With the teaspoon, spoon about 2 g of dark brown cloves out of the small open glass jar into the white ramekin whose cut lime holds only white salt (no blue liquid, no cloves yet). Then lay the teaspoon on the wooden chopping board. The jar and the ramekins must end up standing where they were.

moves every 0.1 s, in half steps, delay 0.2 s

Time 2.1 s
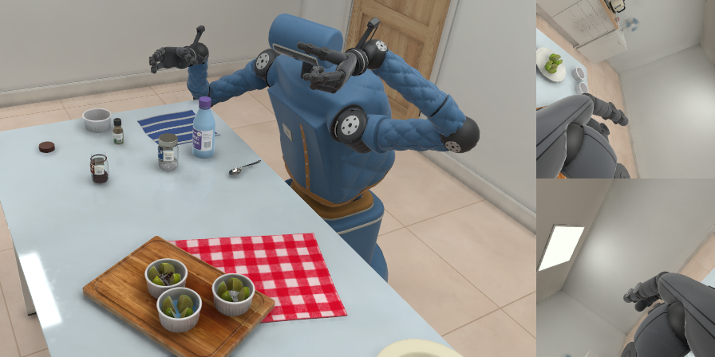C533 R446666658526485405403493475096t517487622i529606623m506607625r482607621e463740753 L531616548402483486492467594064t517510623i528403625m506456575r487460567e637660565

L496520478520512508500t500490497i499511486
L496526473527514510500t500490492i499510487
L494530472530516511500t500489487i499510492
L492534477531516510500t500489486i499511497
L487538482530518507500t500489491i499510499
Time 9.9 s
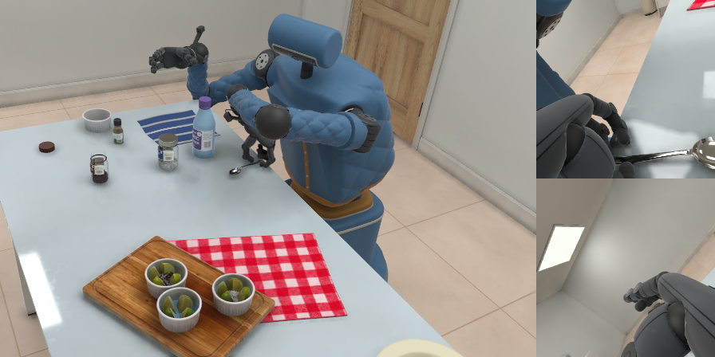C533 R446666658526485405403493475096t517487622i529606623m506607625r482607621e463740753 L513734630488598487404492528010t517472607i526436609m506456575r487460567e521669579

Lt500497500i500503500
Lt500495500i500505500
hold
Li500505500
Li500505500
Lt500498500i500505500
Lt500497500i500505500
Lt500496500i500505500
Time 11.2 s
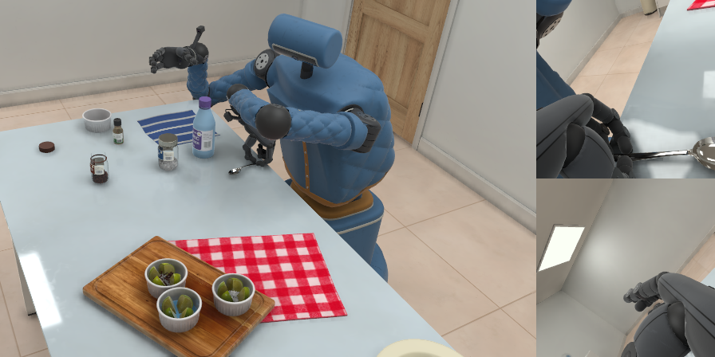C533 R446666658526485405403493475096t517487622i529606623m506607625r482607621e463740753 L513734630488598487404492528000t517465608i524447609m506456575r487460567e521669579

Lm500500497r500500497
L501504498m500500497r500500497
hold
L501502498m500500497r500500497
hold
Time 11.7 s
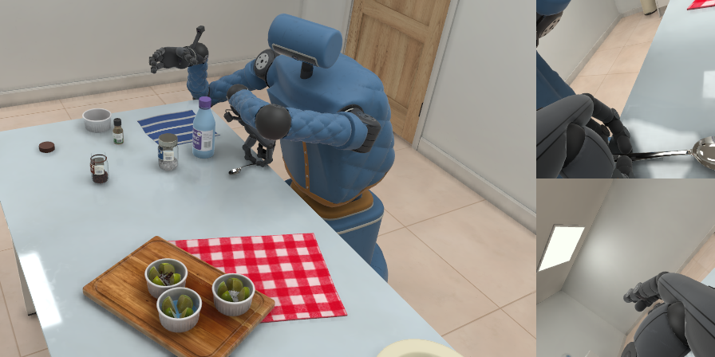C533 R446666658526485405403493475096t517487622i529606623m506607625r482607621e463740753 L514735630488598487404492528000t517465607i524447608m506456570r487460562e521669579

Lm500500497r500499498
hold
hold
L503498499m500499499r500499499
L502496501
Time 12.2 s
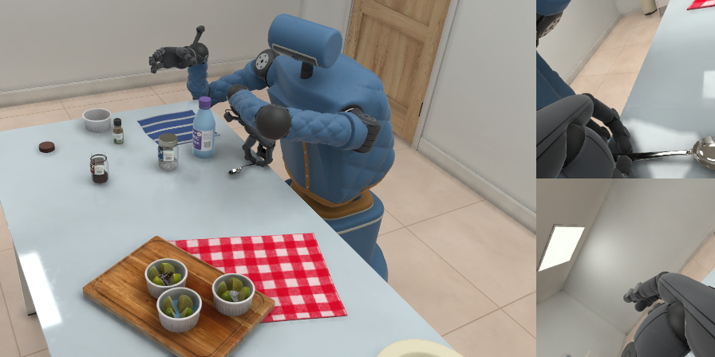C533 R446666658526485405403493475096t517487622i529606623m506607625r482607621e463740753 L513735630488598487404492528000t517465607i524447608m506456566r487459559e521669579

L500490500
L500482500
L501476498
L503470499
L503464499
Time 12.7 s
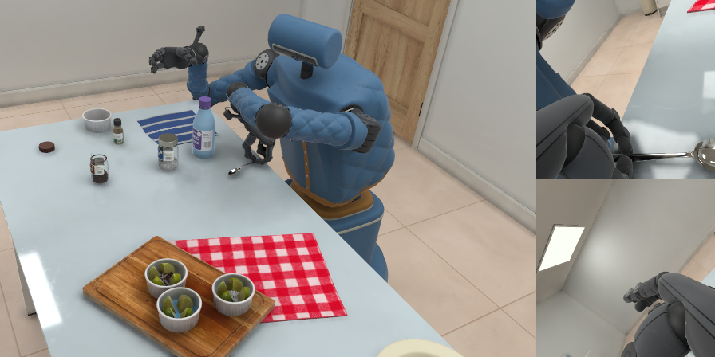C533 R446666658526485405403493475096t517487622i529606623m506607625r482607621e462740753 L513732630488598487404492528000t517465608i524448608m506455565r487458558e521667579

L503460499
L500466500
L502478501
L503488499
hold
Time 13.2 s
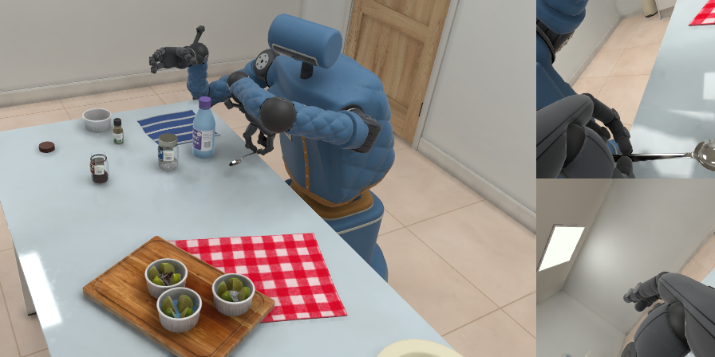C533 R446666658526485405403493475096t517487622i529606623m506607625r482607621e463740753 L513723630488598487404492528000t517465608i524448608m506455565r487458558e523663579

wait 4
L503498499
hold
hold
L501492498504498502500
L498488499508494502500
L492480498514490503500
L488474496520484504500
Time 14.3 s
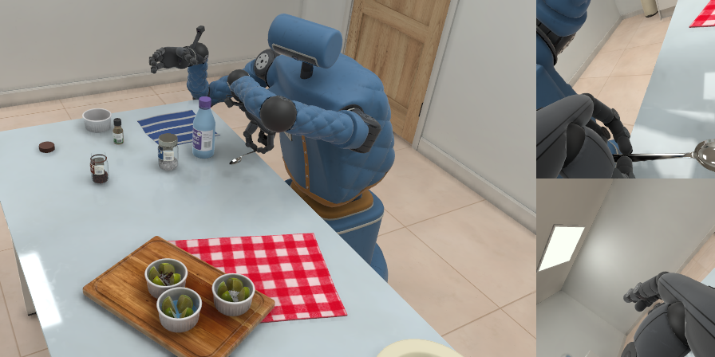C533 R446666658526485405403493475096t517487622i529606623m506607625r482607621e463740753 L513722630488599489404491527000t517465608i524448608m506455565r487458558e524662577

L485466494526480507500
L484462492530478507500
L482460491532478508500
L481460488530478507500t502495498i500503499
L478460486529478509500
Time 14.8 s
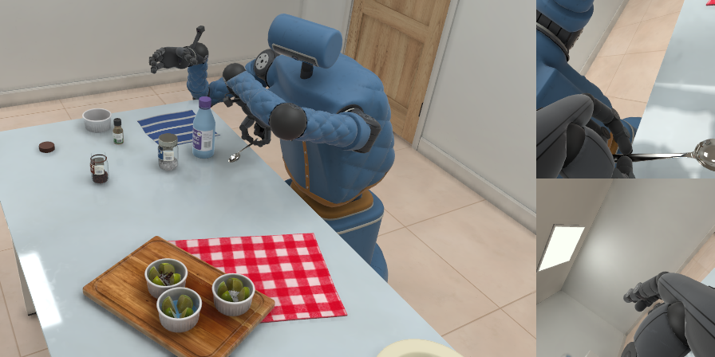C533 R446666658526485405403493475096t517487622i529606623m506607625r482607621e463740753 L509714629484598509402483507000t517465608i524448608m506455565r487458558e532664566

L476462485529478509500
L474462482530478511500
L473462479530478511500
L472462476530478511500
L472464476530478511500e532516474
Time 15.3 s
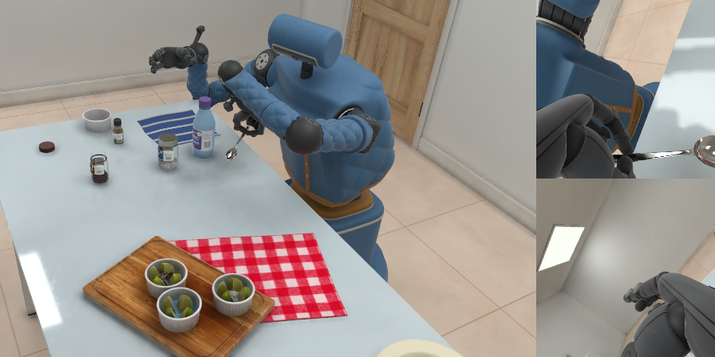C533 R446666658526485405403493475096t517487622i529606623m506607625r482607621e463740753 L501703626471590532405476481000t517465608i524448609m506455565r487458558e542668556

L473464474530478511500
L473466474530478511500
L474468473527478512500
L474468473527478512500
L475468471529476513500
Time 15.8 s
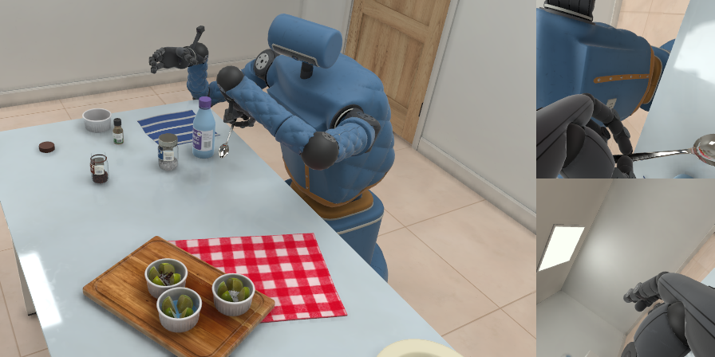C533 R445666658526485405403493475096t517487622i529606623m506607625r482607621e463740753 L492694620455575548414477455000t517465608i524448609m506455565r487458558e551673549

L475470471528476515500
L475470471527476514500
L476472472527476512500
L477474470527476512500
L476476469527476514500
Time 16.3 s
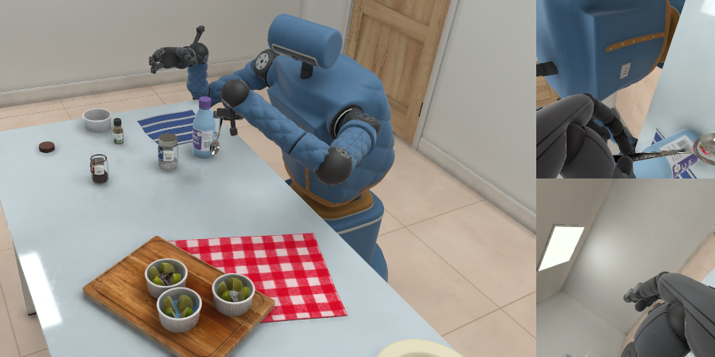C533 R445666658526485405403493475096t517487622i529606623m506607625r482607621e463740753 L484685613435555552429482431000t517465608i524448609m506455565r487458558e560680544

L476476469527474514500
L476478472527474514500
L476478472525474513500
L476480472525474513500
L476482474525472513500
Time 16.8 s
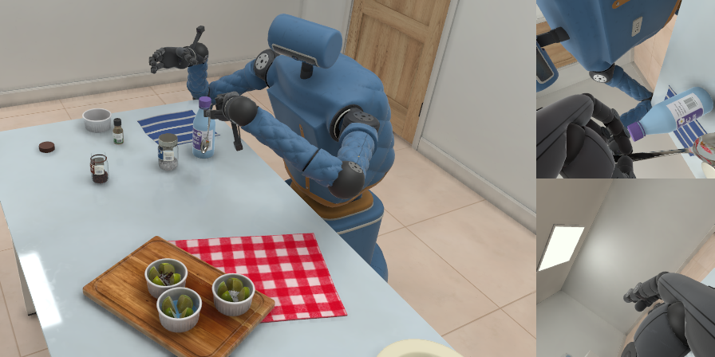C533 R445666658526485405403493475096t517487622i529606623m506607625r482607621e463740754 L476678605418534546449495414000t517465608i524448609m506455565r487458558e568686541

L476484474524472510500
L475484475524472510500
L474486477523472512500e513514498
L472488476521470511500
L472488476522470509500
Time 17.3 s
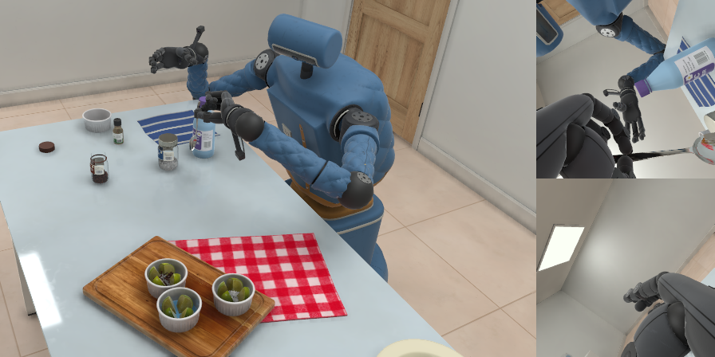C533 R445666658526485405403493475096t517487622i529606623m506607625r482607621e463740754 L467673597405516529473512404000t517465608i524448609m506455565r487458558e574692539

L468490479523470508500
L466490482521468507500
L465490484520468506500
L465490486520468506500
L462492487518466505500
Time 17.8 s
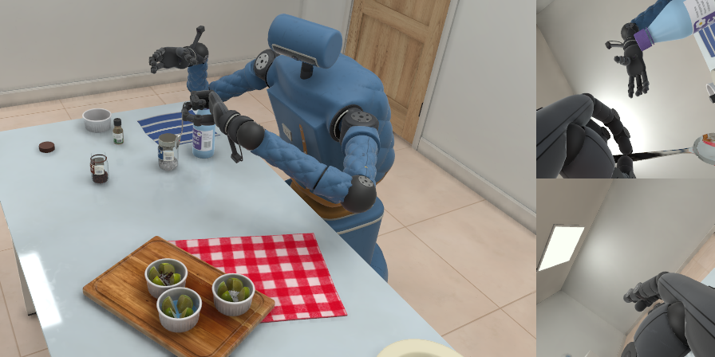C533 R446666658526485405403493475096t517487622i529606623m506607625r482607621e463740753 L458671590400506502500531405000t517465608i524448609m506455565r487458558e574692539

L458492489518466505500
L455492490517464502500
L454494489516464499500
L452494493514464499500
L449498494514464499500
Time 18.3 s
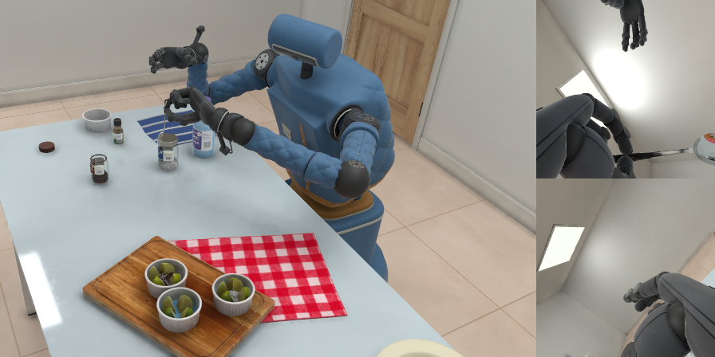C533 R445666658526485405403493475096t517487622i529606623m506607625r482607621e463740753 L446669586404505471528547416000t517465608i524448609m506455565r487458558e565679542

L447498497514464496500
L445498498512462495500
L442498503510462494500e417466555
L439498504509464491500
L436498505507464490500
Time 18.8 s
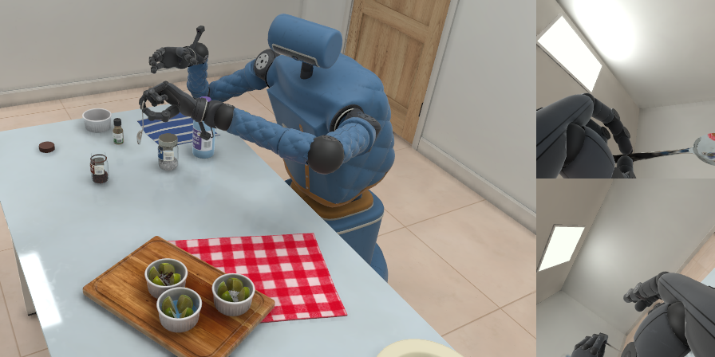C533 R445666658526485405403493475096t517487622i529606623m506607625r482607621e463740754 L431670584420514442555555437000t517465608i524448609m506455565r487458558e546669553

L434500506507464490500
L435504508506464489500
L436506509505464487500
L440512511505464487500
L447516515505466487500
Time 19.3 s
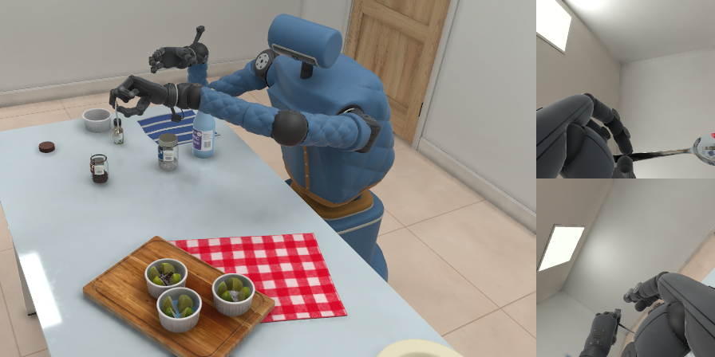C533 R445666658526485405403493475096t517487622i529606623m506607625r482607621e463740753 L414672585446525420578551463000t517465608i524448609m506455565r487458558e524666575

L456520515503470486500e434540612
L464520513502474488500e447550610
L477518508502480492500e462544593
L488512505501488494500e476534571
Lt501495497i500502499
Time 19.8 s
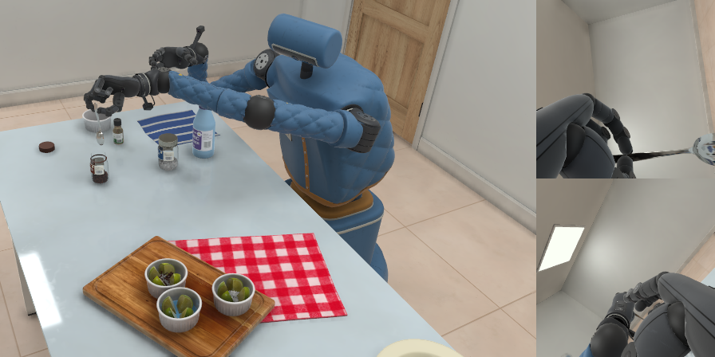C533 R445666658526485405403493475096t517487622i529606623m506607625r482607621e462740753 L402677588475532409591541489000t517465608i524448609m506455565r487458558e509674603

L501502498
hold
hold
hold
hold
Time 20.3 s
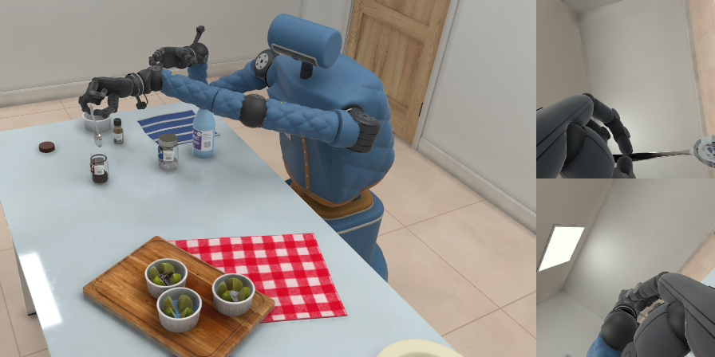C533 R445666658526485405403493475096t517487622i529606623m506607625r482607621e462740753 L400678588479533408592539493000t517465608i524448609m506455565r487458558e508676607

L507496499
L508496497
hold
hold
hold
L504502497
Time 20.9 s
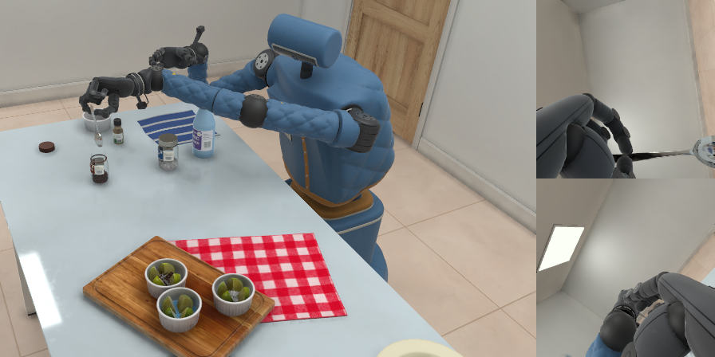C533 R445666658526485405403493475096t517487622i529606623m506607625r482607621e462740753 L401678588479533408592539493000t517465608i524448609m506455565r487458558e508676606

L503508499498500499500
L501516498496500500500
L501522498496500500500
L504532497
L505538498497500501500
L505538496
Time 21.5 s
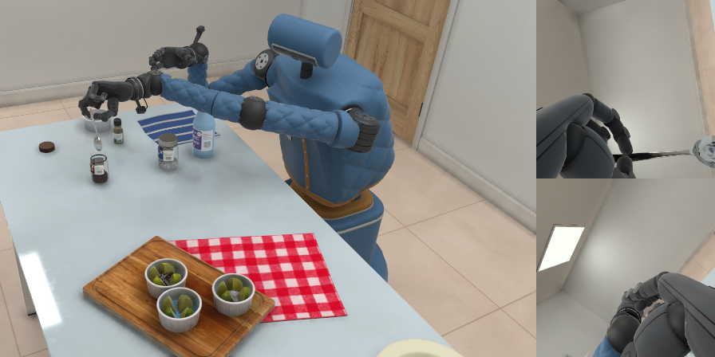C533 R445666658526485405403493475096t517487622i529606623m506607625r482607621e462740753 L400683588479531407592538492000t517465608i524448609m506455565r487458558e508679606

L502538496
L503536495
L503534495e496536503
L502532492e496540503
L502534492503500499500e497532505
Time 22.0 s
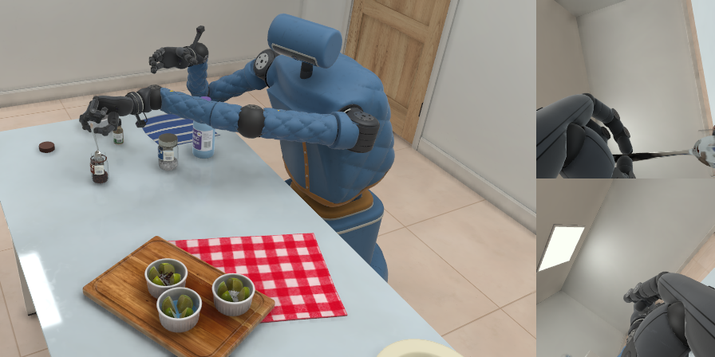C533 R445666658526485405403493475096t517487622i529606623m506607625r482607621e462740753 L400693587479529407592539491000t517465608i524448609m506455565r487458558e507686604

L502530492
L502526492505500498500
L501518494511502497500
L501510494517502493500
L504506493521502491500
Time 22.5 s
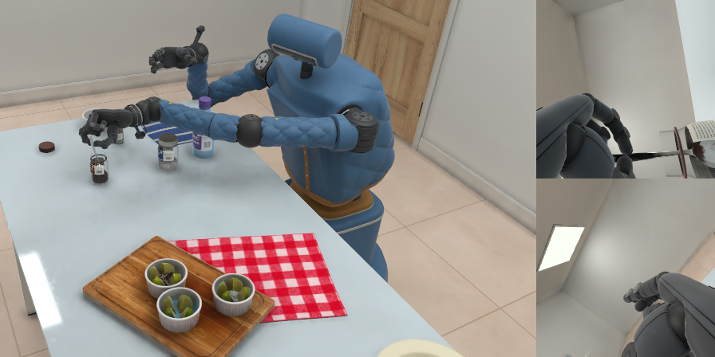C533 R446666658526485405403493475096t517487622i529606623m506607625r482607621e462740753 L399702586479533408592538492000t517465608i524448609m506455565r487458558e507691604

L503504495523504492500
L501504494524504492500
L502502492524504492500
L503494490522506493500
L501488485521508495500
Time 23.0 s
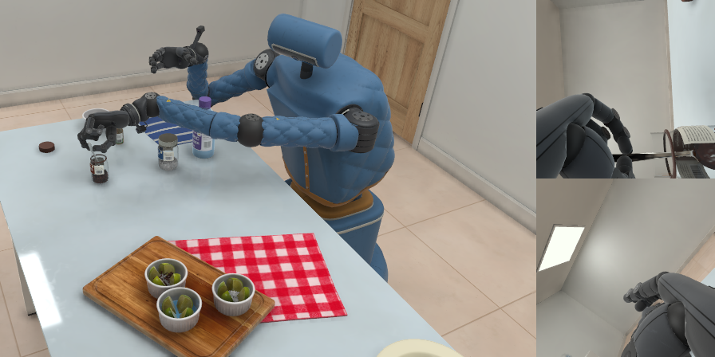C533 R445666658526485405403493475096t517487622i529606623m506607625r482607621e462740753 L398705585480552417595531497000t517465608i524448609m506455565r487458558e507689603

L500482482522508498500
L499480481521510500500
L499480481519510499500e502476501
L500480482519508499500e501474507
L503476486519504503500e502482505
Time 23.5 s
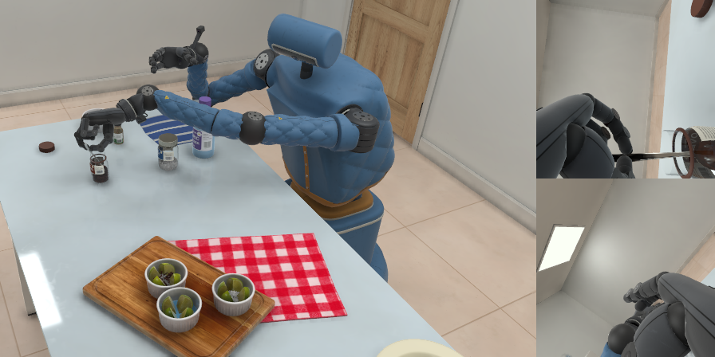C533 R445666658526485405403493475096t517487622i529606623m506607625r482607621e462740753 L397703581476568431596528495000t517465608i524448609m506455565r487458558e508684600

L506480485518502505500
L508482484515498506500
L513482484515494506500
L516484483515488506500
L516486482515484506500
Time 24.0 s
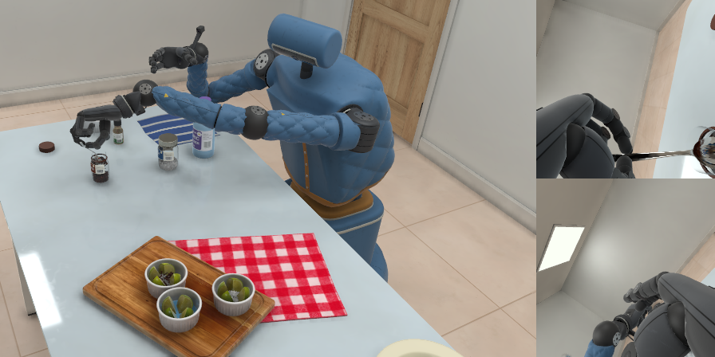C533 R445666658526485405403493475096t517487622i529606623m506607625r482607621e462740753 L396698578473577442595531498000t517464608i524447609m506455565r487458558e509680598

L521490482515480506500
L525494479517476507500
L526498477520474506500
L525502479522474505500
L528504481522474505500
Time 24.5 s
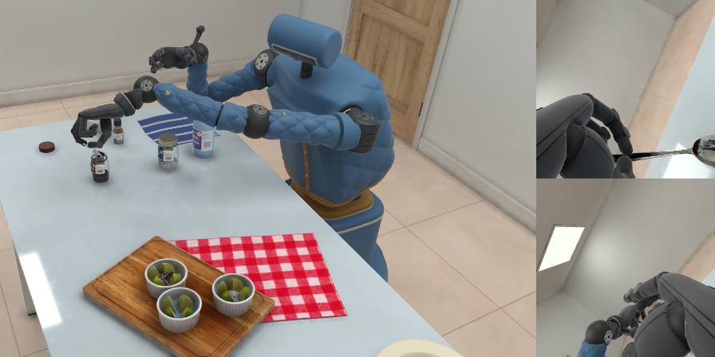C533 R445666658526485405403493475096t517487622i529606623m506607625r482607621e462740753 L400696573478584451591535520000t517464608i524447609m506455565r487458558e510679597

L530506482522474505500
L530510482523474503500
L531510485524472501500e501490507
L533510488524470501500e502488505
L532508490523470503500e501496503
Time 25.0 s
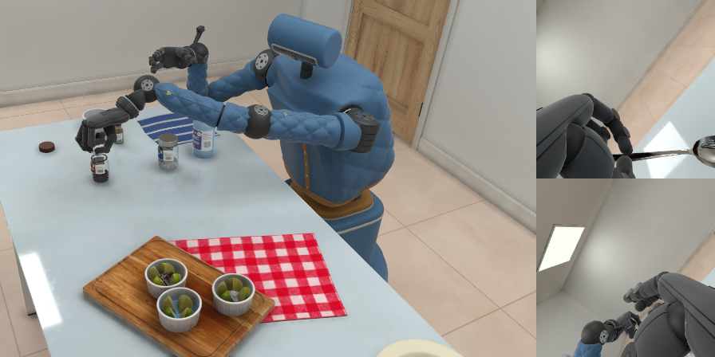C533 R445666658526485405403493475096t517487622i529606623m506607625r482607621e462740753 L406699568486593466582530549000t517464608i524447609m506455565r487458558e511677595

L531512496523472503500e500502500
L533512497522472500500e499502506
L534510500524472501500
L533508502524474501500
L530508502525474500500
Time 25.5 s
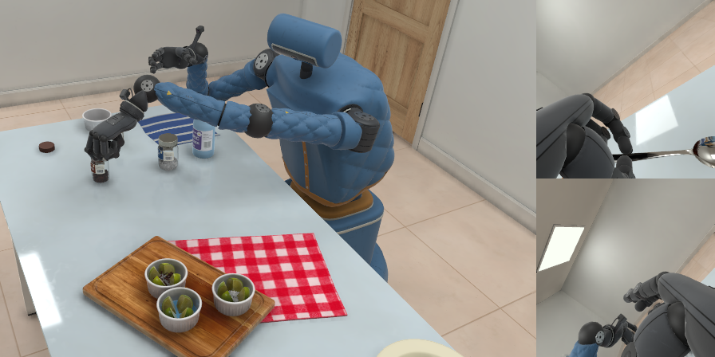C533 R445666658526485405403493475096t517487622i529606623m506607625r482607621e462740753 L413702567491598484564518575000t517464608i524447609m506455565r487458558e511676593

L529510504527474501500
L529508509527476501500
L529506506526476502500
L522504509521482502500
L518504505513488500500e501494503
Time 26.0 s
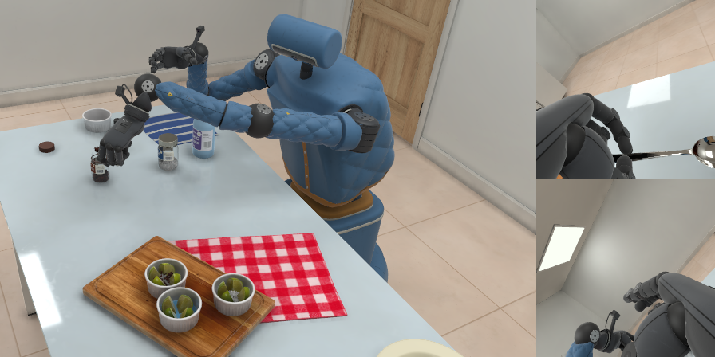C533 R445666658526485405403493475096t517487622i529606623m506607625r482607621e462740753 L420705569492599506543498590000t517464608i524447609m506455565r487458558e512676592

L513500505507494499500
hold
hold
hold
hold
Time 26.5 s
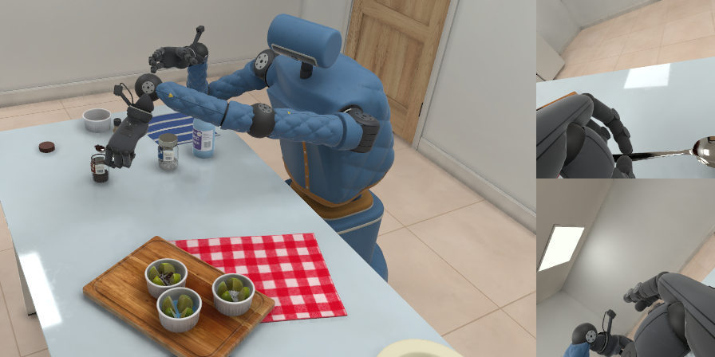C533 R445666658526485405403493475096t517487622i529606623m506607625r482607621e462740753 L422706570491599515536490593000t517464608i524447609m506455565r487458558e513675591

hold
L508498502
hold
L509500500
hold
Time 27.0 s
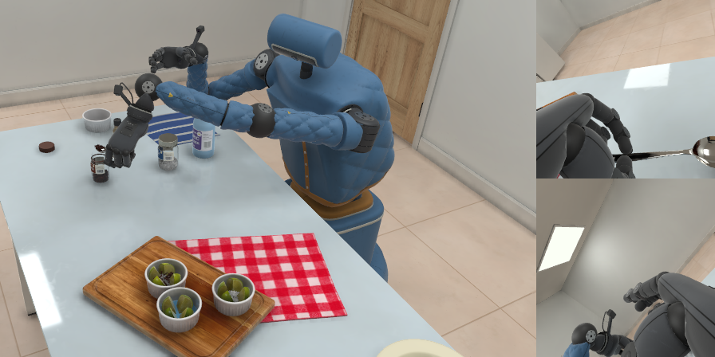C533 R445666658526485405403493475096t517487622i529606623m506607625r482607621e462740753 L422706571491599514536490593000t517464608i524447609m506455565r487458558e513675591

hold
L514498496502498501500
L523498487
L536498471502496501500
L547496462502494501500
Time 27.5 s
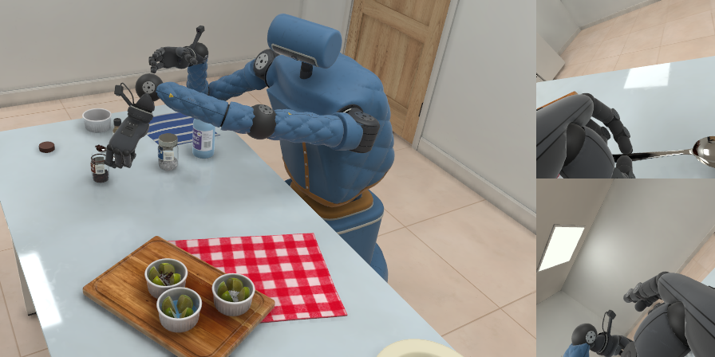C533 R445666658526485405403493475096t517487622i529606623m506607625r482607621e462740753 L423706570491598515535489593000t517464608i524447609m506455565r487458558e514676586

L560496450503492499500
L567496442504492500500
L569496437504492500500
L571498438504492497500
L571496438503492499500e550506447
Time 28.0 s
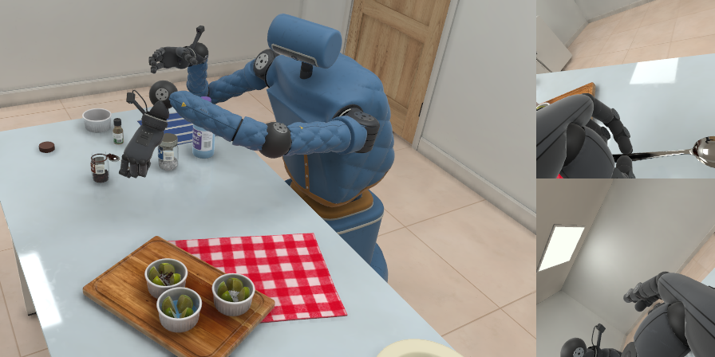C533 R445666658526485405403493475096t517487622i529606623m506607625r482607621e463740753 L436705557489598516529488595000t517464608i524447609m506455565r487458558e527679566

L569496437503490499500e554504454
L568496439503490499500
L568498439501492498500
L569498437500492500500
L568498439500490500500
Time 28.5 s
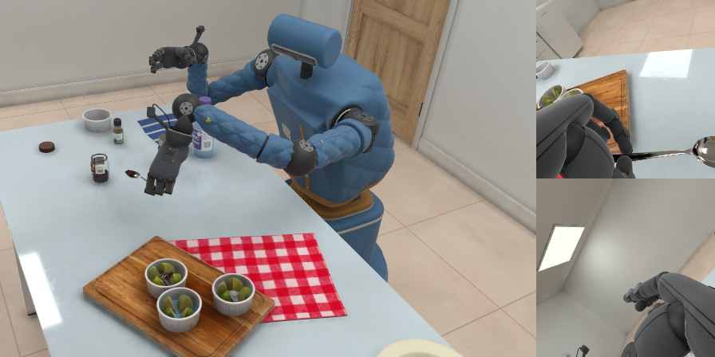C533 R445666658526485405403493475096t517487622i529606623m506607625r482607621e463740754 L455705540488598517521486597000t517464608i524447609m506455565r487458558e542681552

L568498439500490500500
L567498438500492500500e549504476
L567498438500492500500e550502479
L567496441500490500500e546504481
L567498441501490498500e546506486
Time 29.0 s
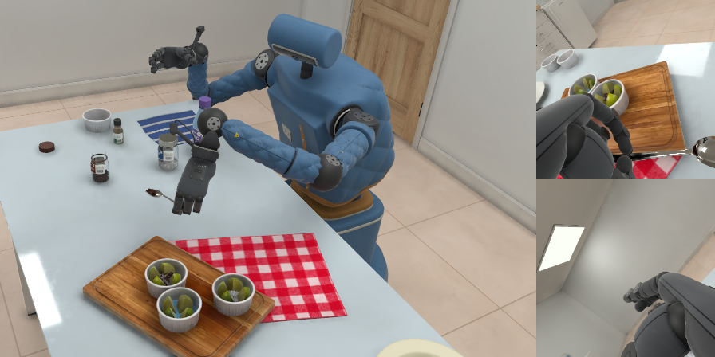C533 R445666658526485405403493475096t517487622i529606623m506607625r482607621e463740754 L472705523487598515513486598000t517464608i524447609m506455565r487458558e558683544

L566500440501492498500
L566498440500492500500
L567498438500490500500
L567498438500490500500
L567498441500492500500
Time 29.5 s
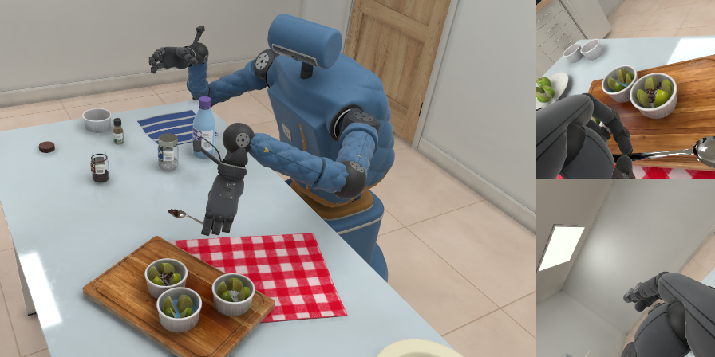C533 R445666658526485405403493475096t517487622i529606623m506607625r482607621e463740754 L490705506486598514504486599000t517464608i524447609m506455565r487458558e571685540

L567498441499492502500
L566498440500490500500e530496498
L566500440498490499500
L566498440496492498500
L565500441494492495500
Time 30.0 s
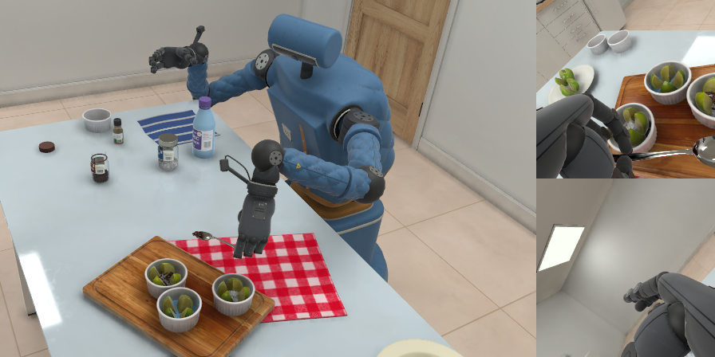C533 R445666658526485405403493475096t517487622i529606623m506607625r482607621e462740753 L507705489485598513495486599000t517464608i524447609m506455565r487458558e581685539

L565500441493492492500
L562502442493492492500
L561502444493492492500
L553502451493494492500
L544502460494496495500
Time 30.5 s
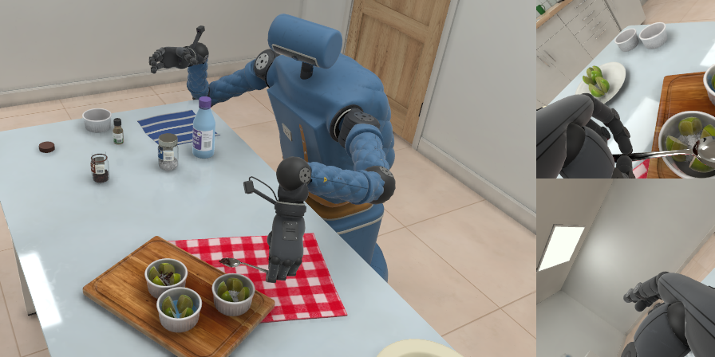C533 R446666658526485405403493475096t517487622i529606623m506607625r482607621e462740753 L525706472490599507487492599000t517464608i524447609m506455565r487458558e585685539

L530500473495496497500
L522498484
L511498492498498499500
hold
hold
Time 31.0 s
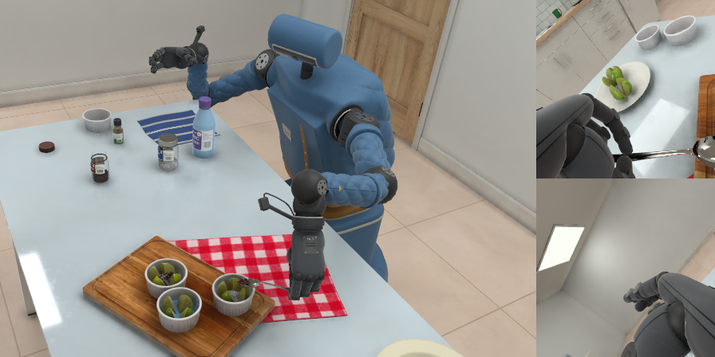C533 R445666658526485405403493475096t517487622i529606623m506607625r482607621e462740753 L534706464494600503484496599000t517464608i524447609m506455565r487458558e586685539

Lt502495497i499504498
hold
hold
L500500500
L497500501
hold
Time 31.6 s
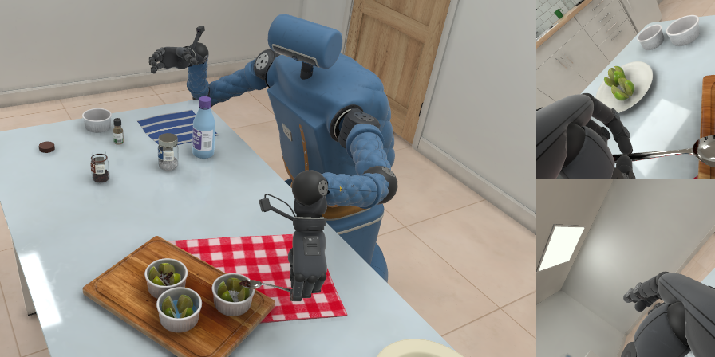C533 R445666658526485405403493475096t517487622i529606623m506607625r482607621e462740753 L533706464494600502483497599000t517465608i524447609m506455565r487458558e586685539

hold
hold
L500496500497502496500
L498490499495502493500
L495484502491504486500
L492480503486506479500e478484500
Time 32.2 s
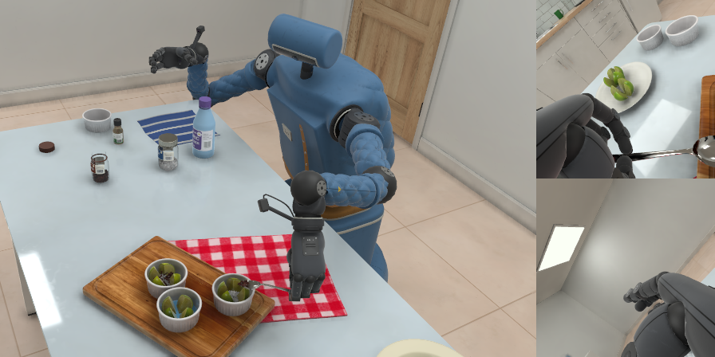C533 R445666658526485405403493475096t517487622i529606623m506607625r482607621e462740753 L533706463496600501484498599000t517465608i524447609m506455565r487458558e584685539

L487476502483506473500
L486472501481506472500
L479474505482508470500
L479474505480506469500
L477476508479506471500
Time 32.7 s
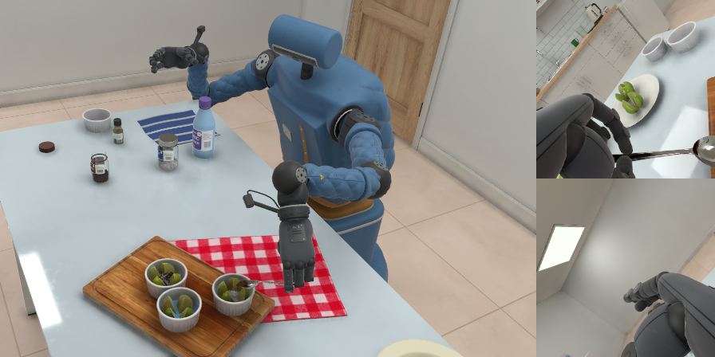C533 R446666658526485405403493475096t517487622i529606623m506607625r482607621e462740753 L530700463518597486491516598000t517465608i524447609m506455565r487458558e579681539

L479476509479508471500
L478476511477508470500
L476476512476508472500
L475478514477508474500
L475480516478506473500
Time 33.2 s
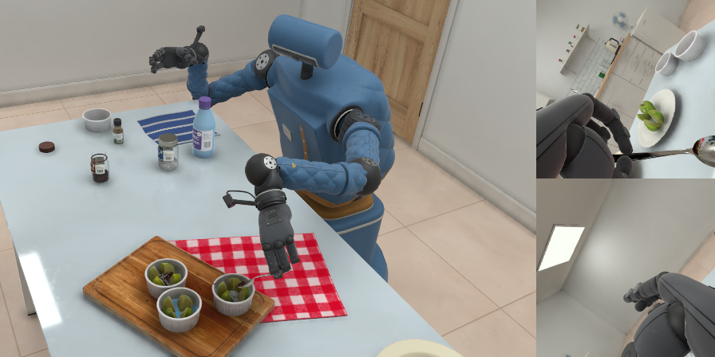C533 R446666658526485405403493475096t517487622i529606623m506607625r482607621e462740753 L525693465542584465505537593000t517465608i524447609m506455565r487458558e574681540

L475482518476506472500
L475484518476508474500
L475486518476508474500e486498504
L474488520478506473500
L476488519479506475500
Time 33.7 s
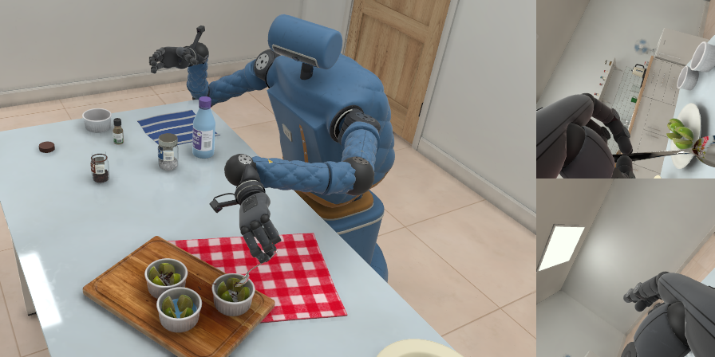C533 R446666658526485405403493475096t517487622i529606623m506607625r482607621e462740753 L518688469557561445522553582000t517465608i524447609m506455565r487458558e570681541

L482494518482506479500
L489496512488504485500
L494496508491502491500
L498496504496502495500
hold
